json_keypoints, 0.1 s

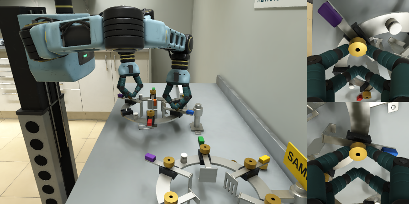R 470 -141 133, -7 -23 -97, 96 -27 0, 18, tips 19 -17 130, 19 17 131, -19 4 126, -19 -5 126. L 293 -33 133, 9 -22 -97, 94 35 0, 17, tips 18 16 130, 19 -17 130, -19 -4 125, -19 5 126. Base. Camera 408 -861 452, -3 92 -39, 100 3 0
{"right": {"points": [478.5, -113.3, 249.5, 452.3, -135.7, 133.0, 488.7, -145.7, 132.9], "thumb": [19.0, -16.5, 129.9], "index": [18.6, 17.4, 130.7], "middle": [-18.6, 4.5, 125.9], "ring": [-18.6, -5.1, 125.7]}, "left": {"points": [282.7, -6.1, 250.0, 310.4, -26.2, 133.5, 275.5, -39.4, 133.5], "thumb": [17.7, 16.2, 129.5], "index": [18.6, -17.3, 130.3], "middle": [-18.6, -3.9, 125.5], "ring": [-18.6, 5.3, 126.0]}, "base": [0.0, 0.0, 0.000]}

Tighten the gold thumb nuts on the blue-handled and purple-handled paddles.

{"right": {"points": [484.0, -116.2, 249.7, 454.7, -127.8, 133.3, 470.5, -144.8, 133.3], "thumb": [18.7, 12.0, 113.4], "index": [18.6, -26.6, 98.7], "middle": [-18.6, -23.5, 103.9], "ring": [-18.6, 22.9, 103.7]}, "left": {"points": [288.6, -3.3, 250.7, 291.8, -33.9, 134.1, 269.9, -27.7, 134.1], "thumb": [18.3, -16.6, 109.3], "index": [18.6, 29.1, 93.3], "middle": [-18.6, 27.7, 97.8], "ring": [-18.6, -27.3, 98.1]}}
